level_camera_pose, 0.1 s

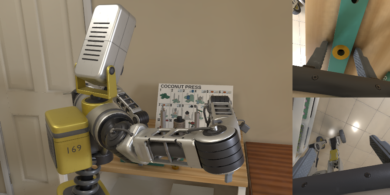R 205 505 837, 0 100 0, 37 0 -93, 110. L -43 705 1267, 0 100 0, 26 0 97, 53. Base. Camera 720, -1 30 95, 100 3 0
R551626459500600500537500407110 L489676567500600500526500597053 B500500500

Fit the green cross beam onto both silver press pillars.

L489676567501600500525500597026
